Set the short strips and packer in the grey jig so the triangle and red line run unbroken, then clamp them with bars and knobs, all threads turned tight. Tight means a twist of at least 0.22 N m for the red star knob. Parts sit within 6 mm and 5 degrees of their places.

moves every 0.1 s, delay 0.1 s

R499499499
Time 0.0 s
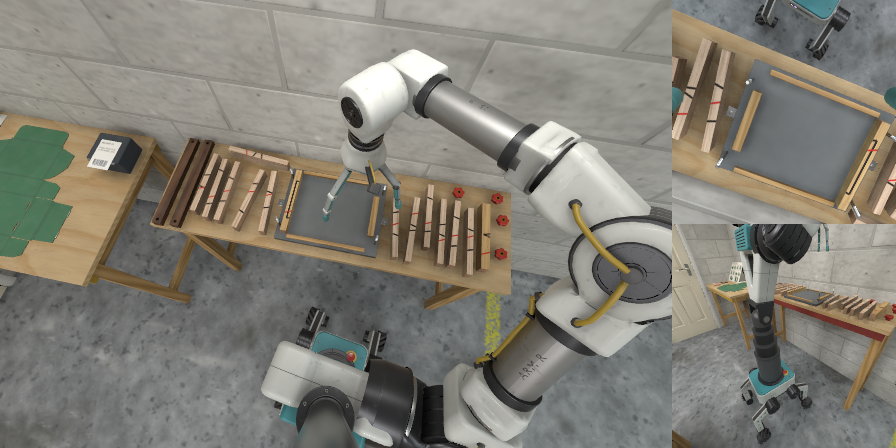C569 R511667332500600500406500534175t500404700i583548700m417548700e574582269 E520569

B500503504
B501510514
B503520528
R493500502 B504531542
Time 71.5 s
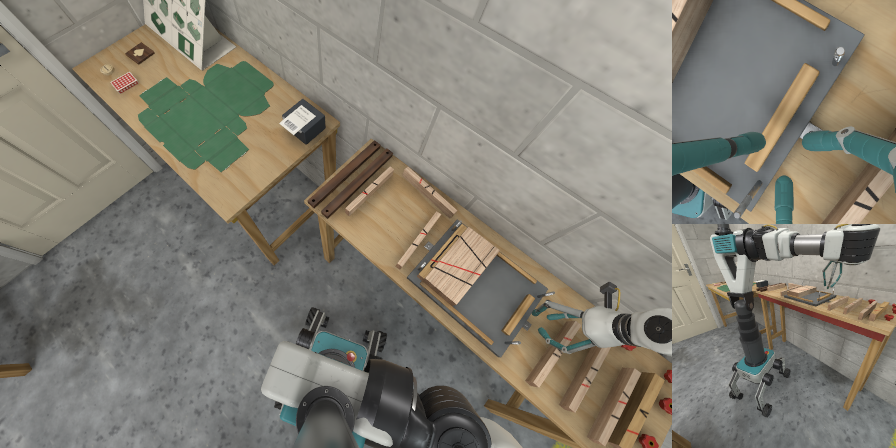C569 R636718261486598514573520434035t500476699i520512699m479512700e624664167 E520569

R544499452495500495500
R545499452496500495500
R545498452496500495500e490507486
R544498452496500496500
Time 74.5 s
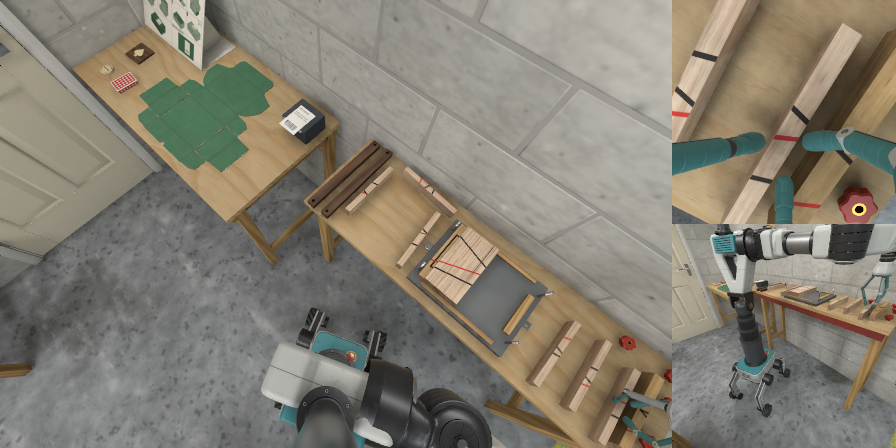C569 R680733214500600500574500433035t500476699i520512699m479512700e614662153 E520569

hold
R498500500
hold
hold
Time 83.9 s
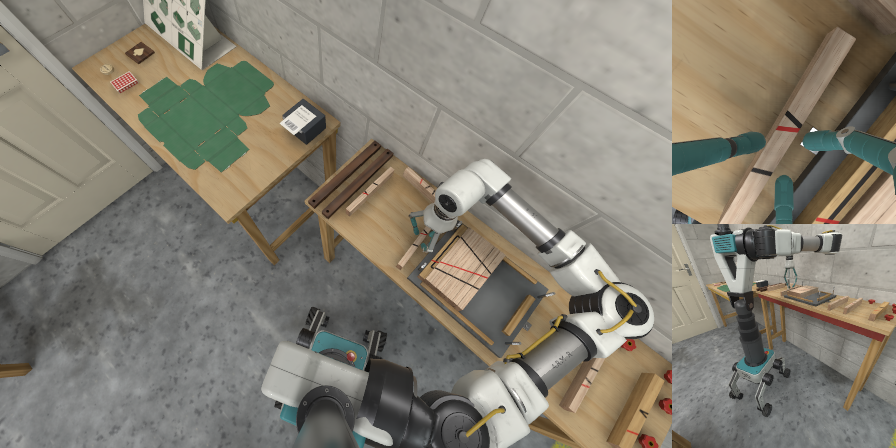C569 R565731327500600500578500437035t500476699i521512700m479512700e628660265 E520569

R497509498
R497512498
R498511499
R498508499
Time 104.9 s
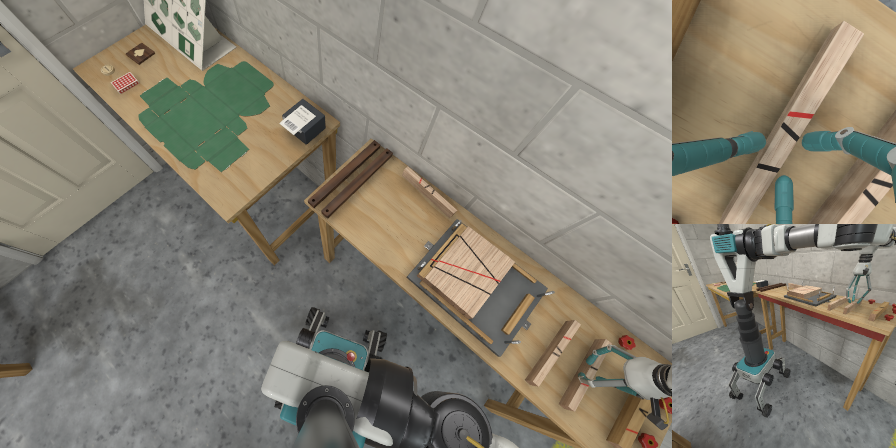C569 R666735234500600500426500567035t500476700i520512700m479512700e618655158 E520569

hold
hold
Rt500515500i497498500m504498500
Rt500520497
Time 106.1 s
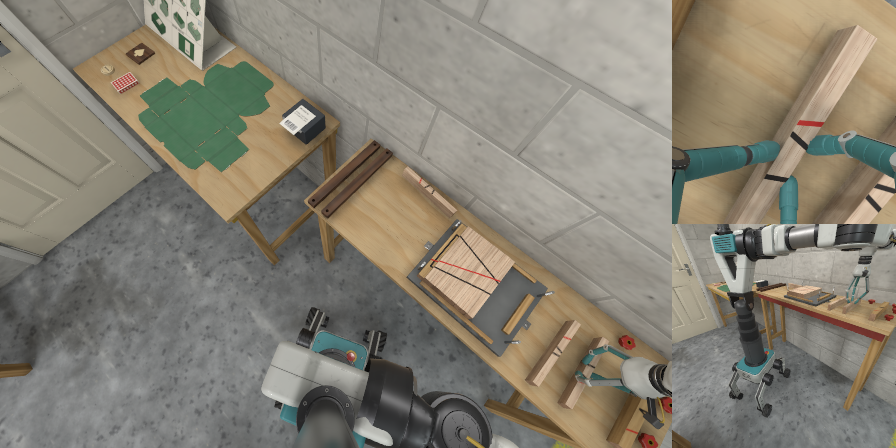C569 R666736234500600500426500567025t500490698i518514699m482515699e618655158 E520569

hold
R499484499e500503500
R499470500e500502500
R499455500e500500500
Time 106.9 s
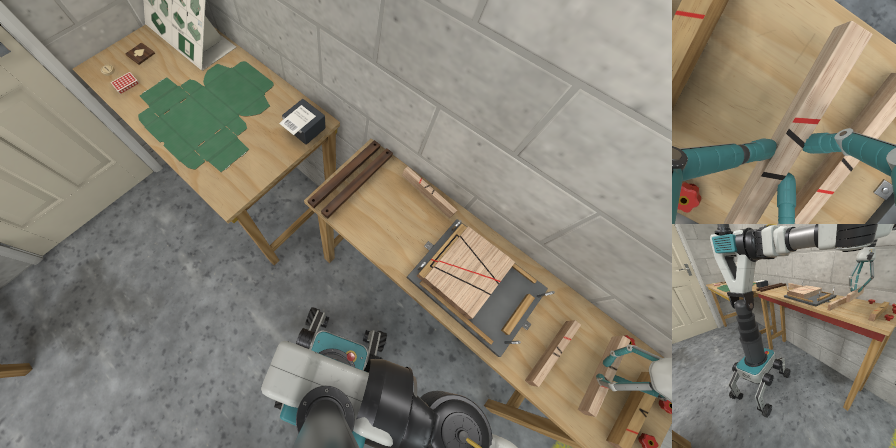C569 R665713235500600501422499562024t500487699i518512699m483513700e618654159 E520569

R479479519502463501500e507502509
R476491522503455501500e505503506
R475496523504453500500e504503505
R474498523505452500500e504502506
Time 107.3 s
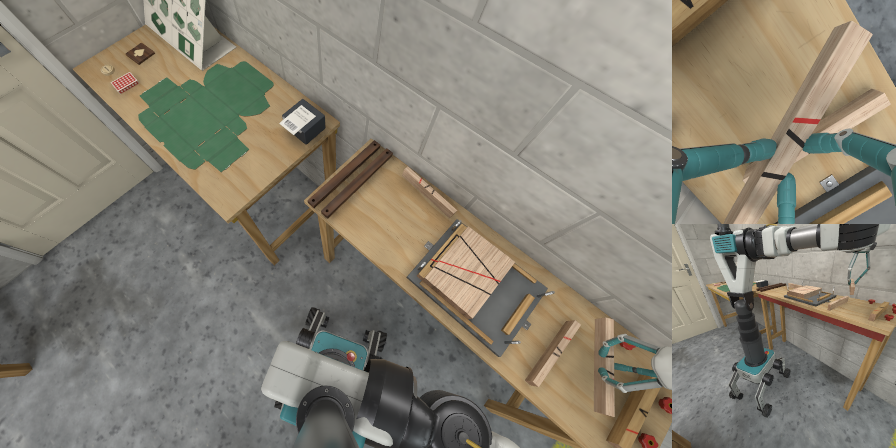C569 R657708242498600503402497517024t500487699i518512699m483513700e620655161 E520569

R474499524505452500500e505503507
R474499523505453500500e505503507
R474498523505453499500e505504506
R475498523506453498500
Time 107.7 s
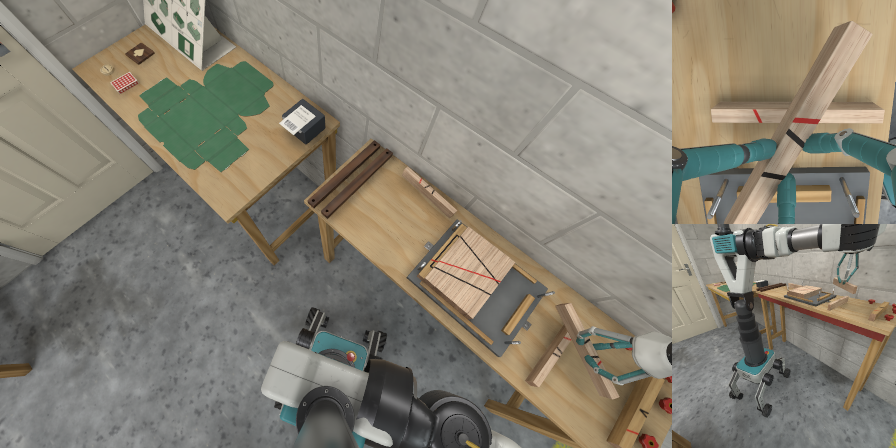C569 R650709250496600507406498467024t500487699i518512699m483513700e622656163 E520569

R474498524506452498500
R474499523506453497500
R474499523507453497500
R474498524507453496500e506504509
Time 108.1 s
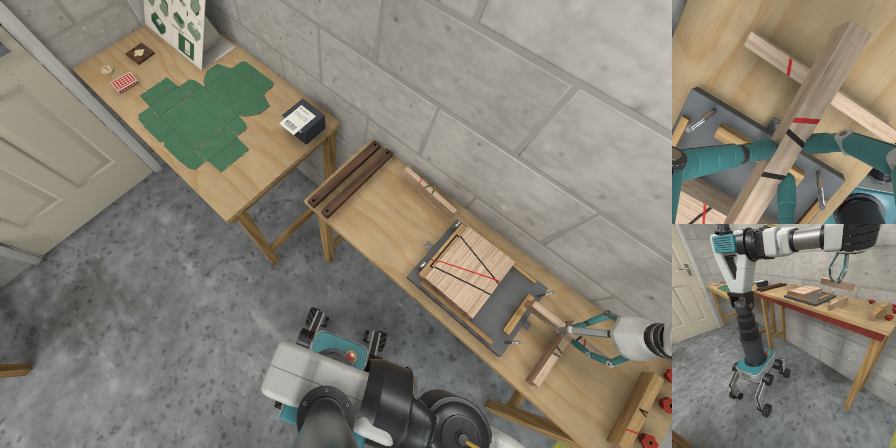C569 R640709260493599511445506417024t500487699i518512699m483513700e625656167 E520569

R474498523507453496500e507505512
R475498524508453495500
R475498523508453495500
R475498523508453495500
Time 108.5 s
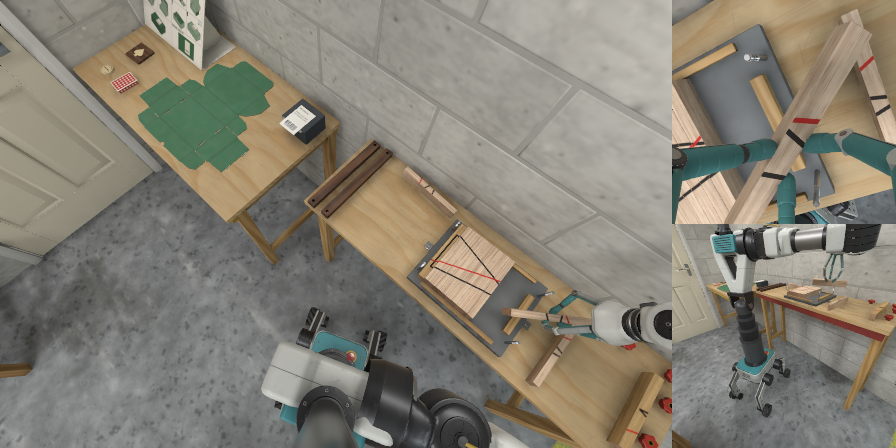C569 R631709268491598515500515401024t500487699i518512699m483513700e627657171 E520569

R474499523508453494500
R474501524508453494500
R475505523509455494500
R479517519507464495500
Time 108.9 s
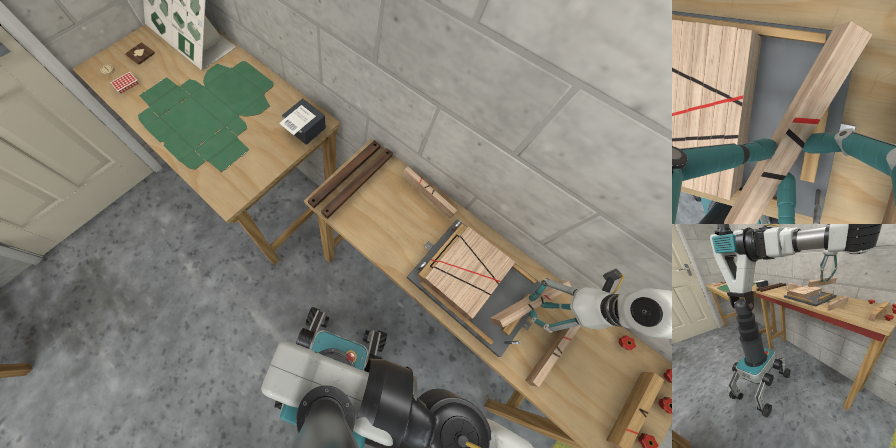C569 R623710277488598519554522419024t500487699i518512699m483513700e630657177 E520569

R484530515505476496500
R489535509503487498500
R494531505e500504499
R497520502
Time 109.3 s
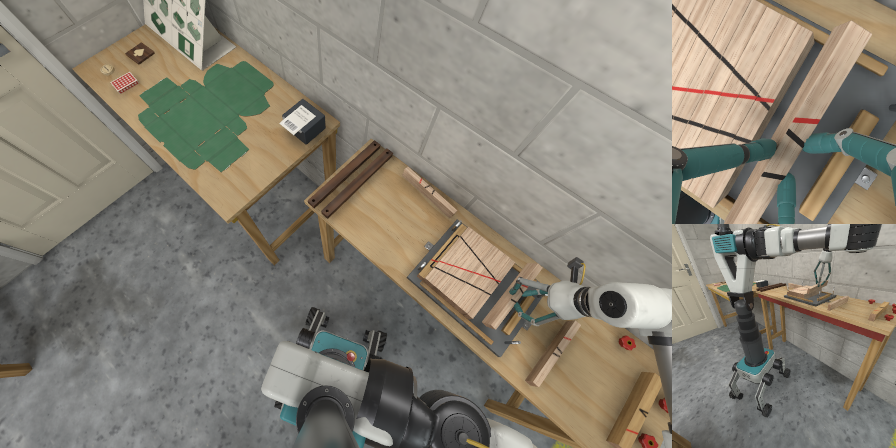C569 R619719281487597520571523434024t500487699i518512699m483513700e631657178 E520569

hold
hold
hold
R498498499
R498499499
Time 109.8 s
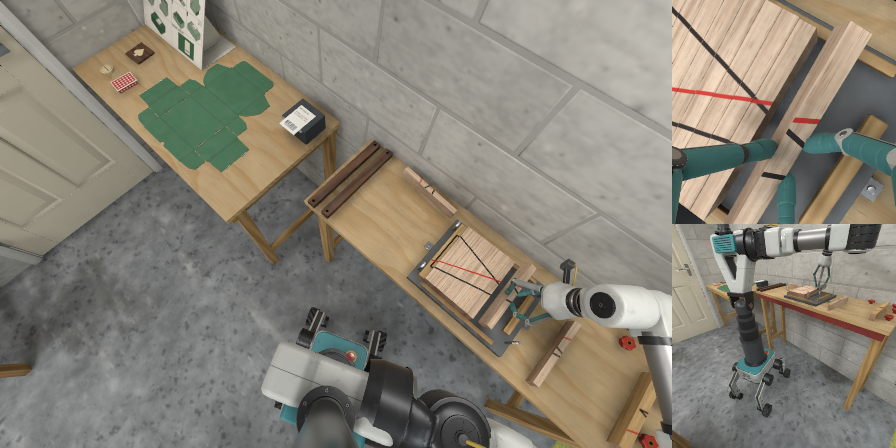C569 R618723282487597521572524434024t500487699i518512699m483513700e631658178 E520569

R497506499500501501500
R496513500500501502500
R495514500501501502500
R495510500
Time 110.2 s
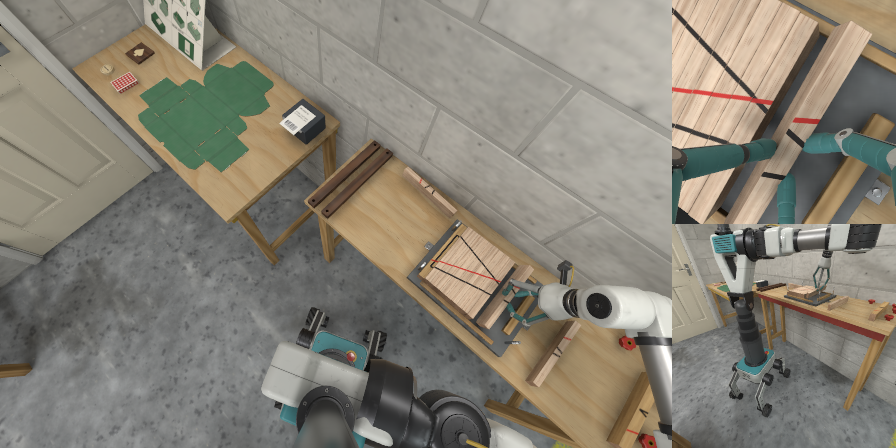C569 R617727282485597521570525434024t500487699i518512699m483513700e631658178 E520569

R495505498
R495502497500500501500
R497501498499500501500
R499502500497500502500
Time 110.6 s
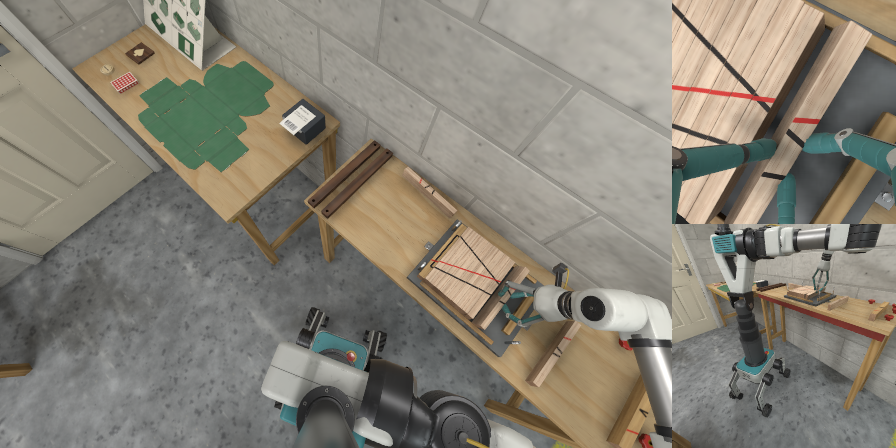C569 R616729282484596521570526433024t500487699i518512699m483513700e631657177 E520569

R499503502496500503500
R499504503496500504500
R499503503
R498502503
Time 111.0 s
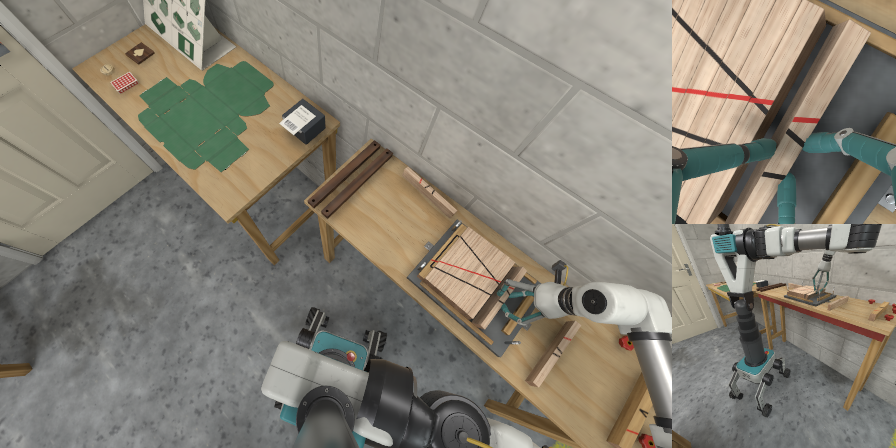C569 R616731282481597517569526432024t500487699i519511699m483513700e632658181 E520569

R497500502499500500500
R497499502
hold
R498499501
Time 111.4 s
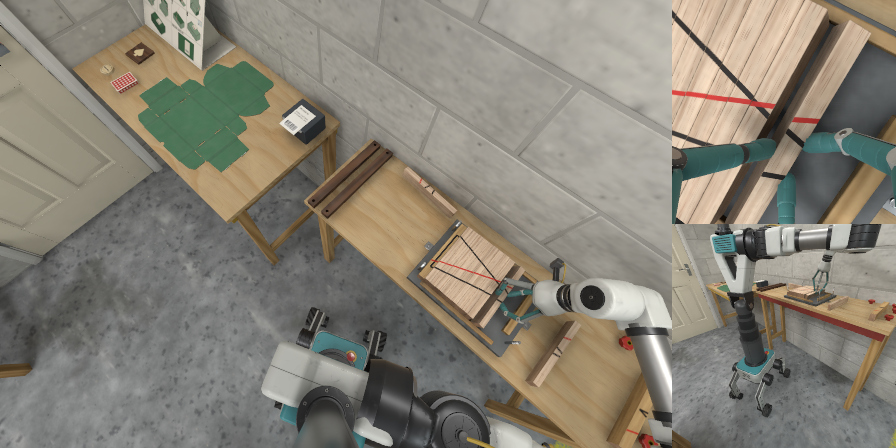C569 R616731283480597516569525432024t500487699i519512699m483512700e633658182 E520569

hold
hold
hold
Rt500524491i499499500m500498500
R499499499t500508497m500499500
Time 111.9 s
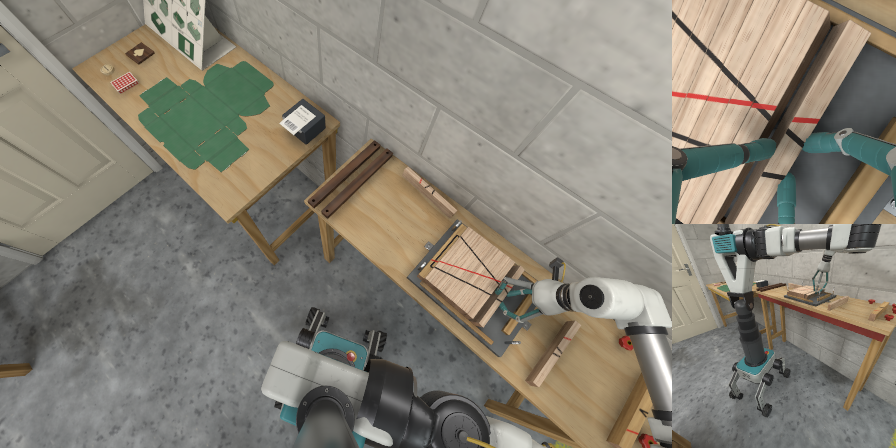C569 R616731283480597516569525432024t500487699i519512699m483513700e633658183 E520569

Rt500499500i500499500m500499500
R499499499t500495501i501496499m500496499
R499498499t500496500i502497499m499497499
R499496499t500498500i502499500m498499500
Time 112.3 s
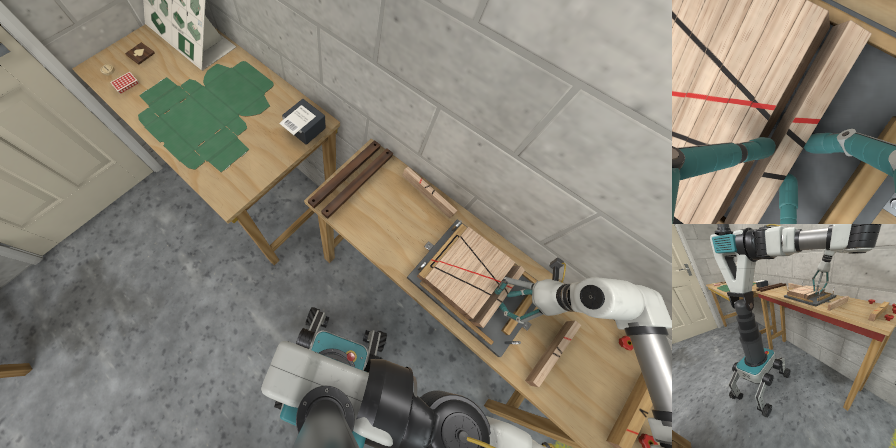C569 R616731283480597516569525432029t500485699i520514700m482515700e633658183 E520569

R498493500t500495500i504501500m495501500
R498489500t500492500i504501500m496500500
R498480501i502501500m498499500
R498471503501498499500t500497500i499499500m501498500
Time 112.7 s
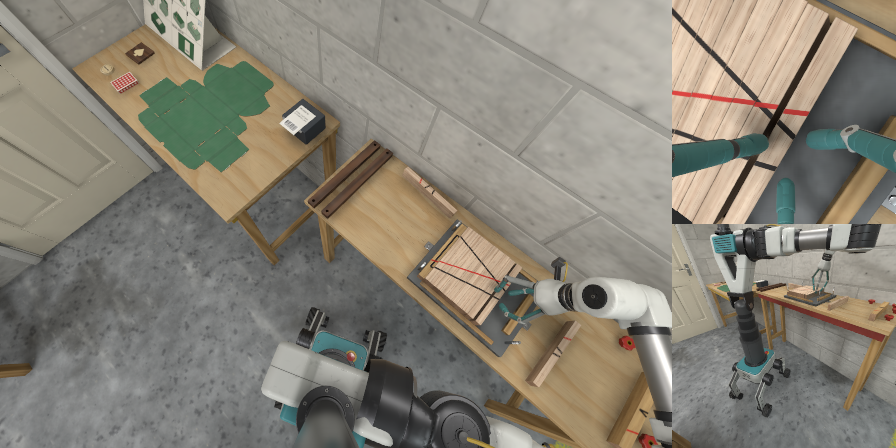C569 R616729283480597516569525432039t500477699i524514699m477514700e633658183 E520569

R492468516502491497500i498498500m502498500
R484472531503484493500i497498500
R476482546503478490500
R471491554503475489500
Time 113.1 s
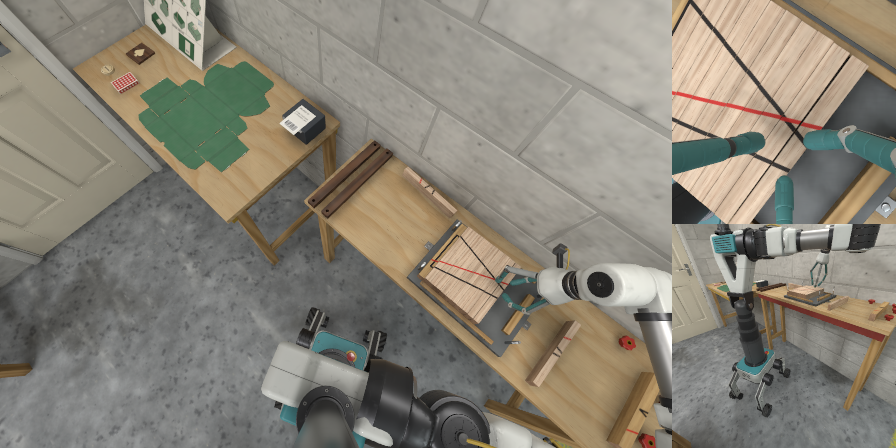C569 R612719293484597516580522445035t500476699i521512699m479512700e636657194 E520569

R469496557503473488500
R469498558503472488500e507495571
R469498558503472488500
R469498557503473488500
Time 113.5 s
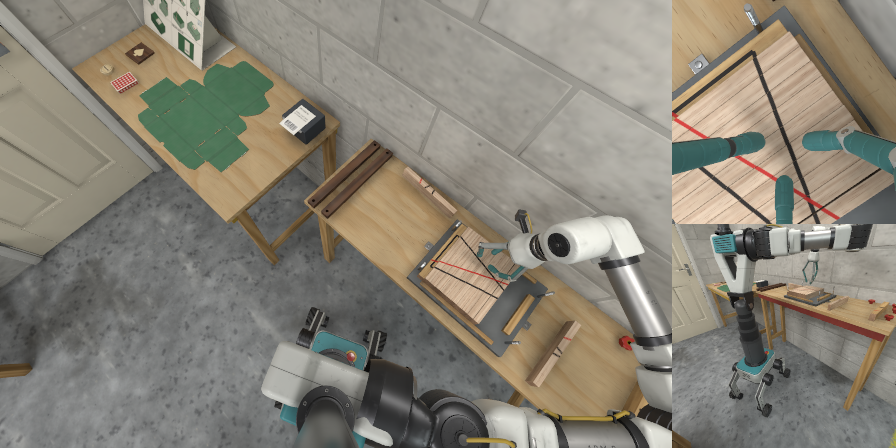C569 R603718313493599515596511475035t500476699i521512699m479512700e640656220 E520569

R469499557502473488500
R469499557501473488500
R468499557500472488500
R468498557500472488500e478491566
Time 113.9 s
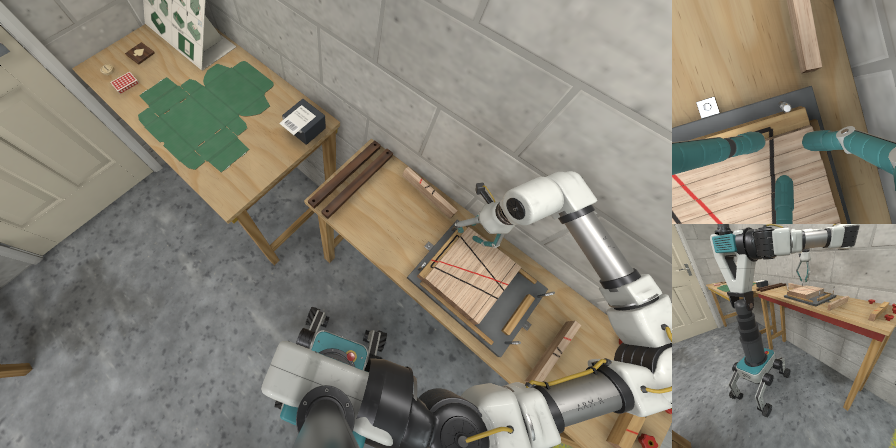C569 R594718330501599515600498505035t500476699i521512699m479512700e637654239 E520569

R469498557499472489500
R470498557499473488500
R469499557498473488500
R470501556498474488500
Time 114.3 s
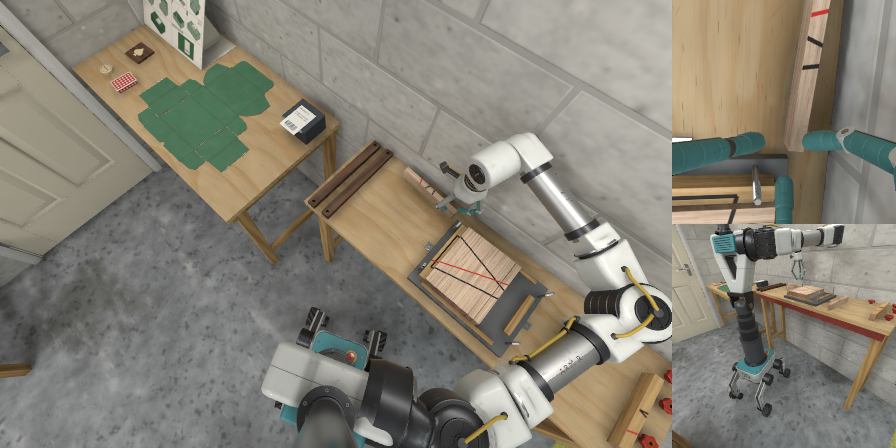C569 R585718351510598515591485538035t500476699i521512699m479512700e628651263 E520569

R474510550498476490500
R480520541498480492500
R488528527499487495500
R495528515500494497500
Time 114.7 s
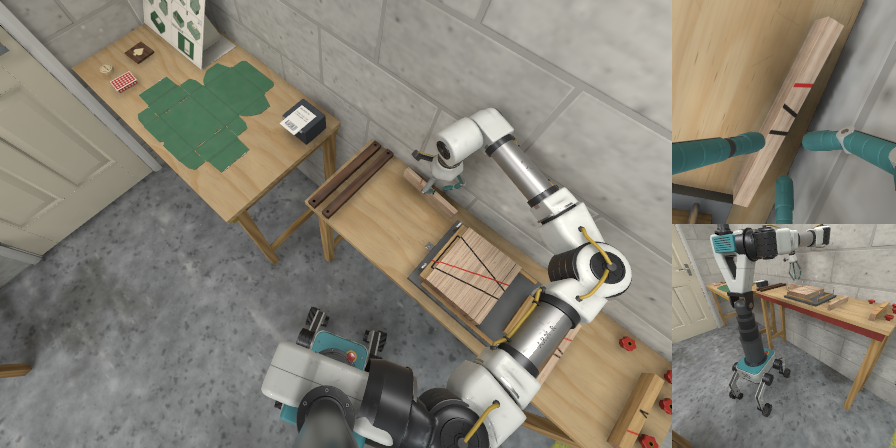C569 R577724368517597515574477563035t500476699i521512699m479512700e614651283 E520569

R499519505
hold
hold
hold
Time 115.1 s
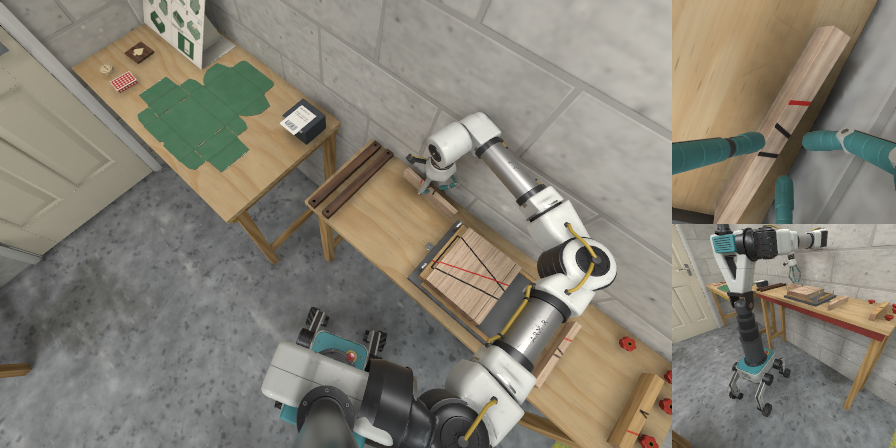C569 R577729370518597515573476564035t500476699i521512699m479512700e613654284 E520569

R499504499
R499509499
R500512499
R500512499
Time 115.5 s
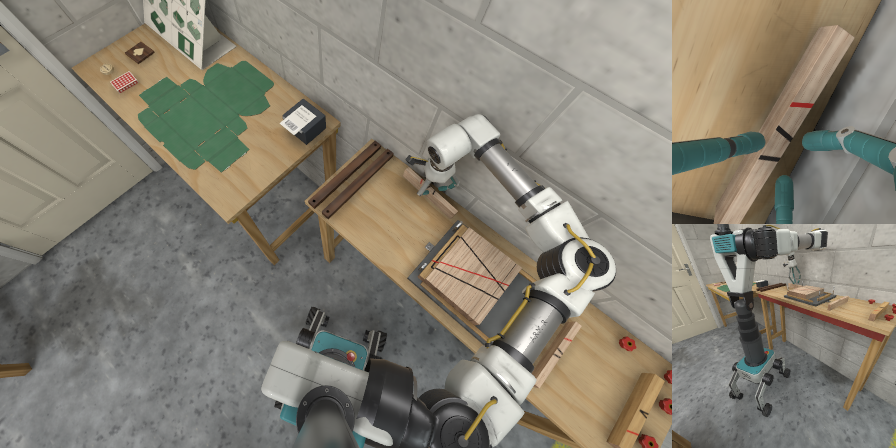C569 R577731370518597516573476564035t500476699i521512699m479512700e613655284 E520569

R500511500
R500510500
R499506500
hold
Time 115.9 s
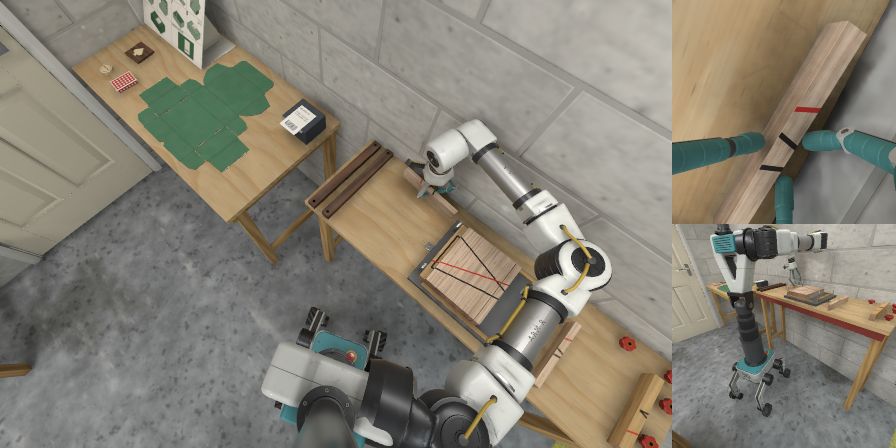C569 R577736370518597516573476564035t500476699i521512699m479512700e613657284 E520569

hold
hold
Rt500517499i497498500m503498500
Rt500518498
Rt500518497m503498500
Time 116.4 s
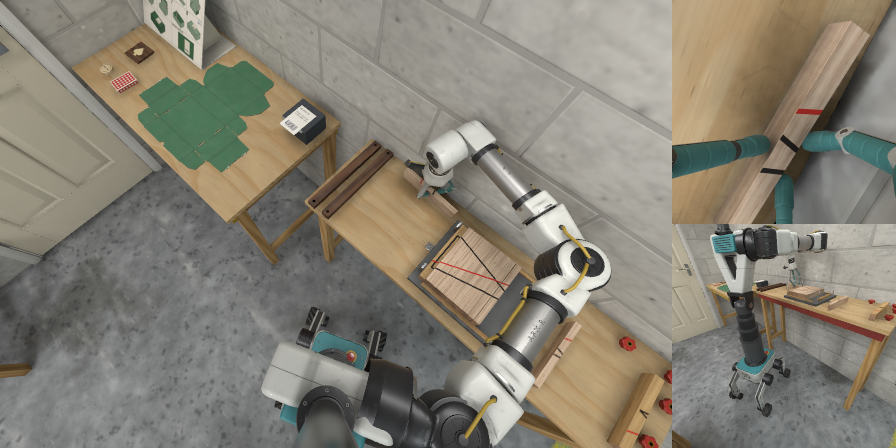C569 R577736370518597516573476564029t500484699i520512700m480512700e613657285 E520569

R499499500t500521494i495495500m504494499
Rt500521493i493490498m506489497
Ri491484497m508484496
Ri490478495m509478494
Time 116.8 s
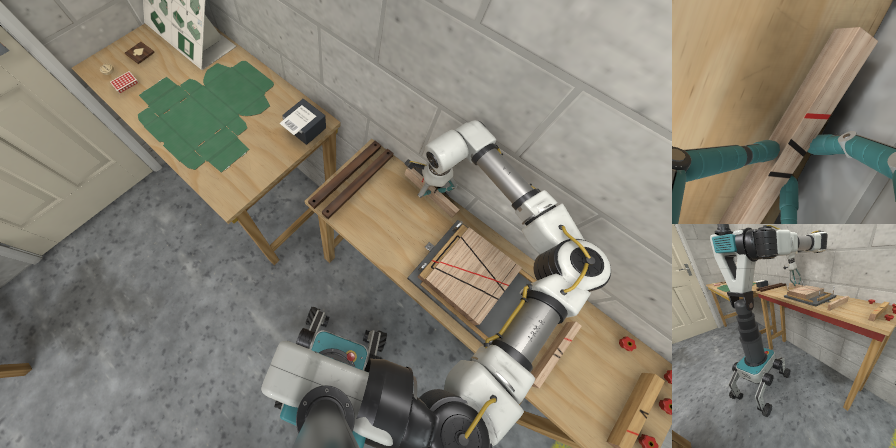C569 R577736370518597516573476564027t500490699i519516701m481516701e613657285 E520569

Ri490474492m511474492
Ri490472491m512472491
hold
hold
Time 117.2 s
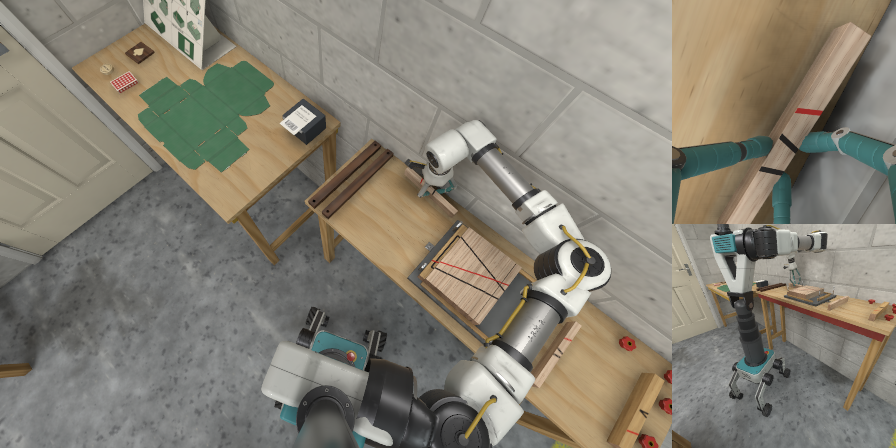C569 R577736371518597516573476564025t500482701i518507699m482507698e613657285 E520569

hold
R498488498
R496474497
R495458496
